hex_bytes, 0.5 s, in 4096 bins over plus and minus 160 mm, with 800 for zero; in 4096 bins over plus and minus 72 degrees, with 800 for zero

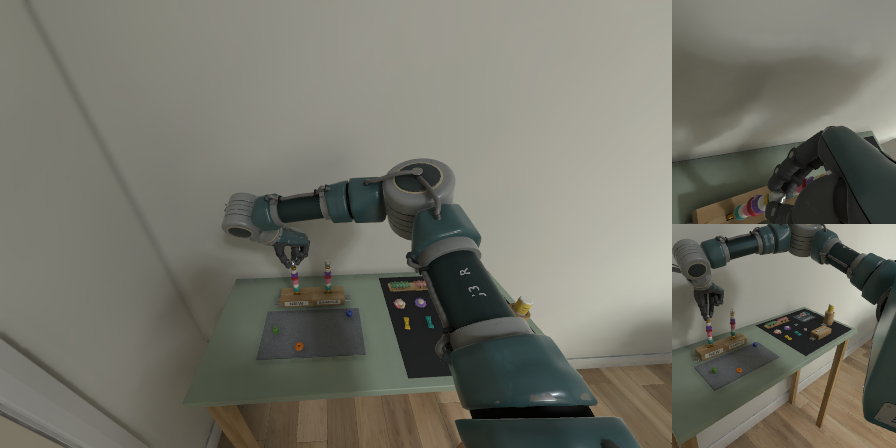R -121 414 470, 0 100 0, 67 0 74, 8, tips 15 34 125, 24 56 126, 7 57 126, -10 42 57, -21 41 52. Base. Camera 573, 0 53 85, 100 0 0

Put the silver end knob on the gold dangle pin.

800801847800800800FFF800800800800800800800800800800800800800800800800800800
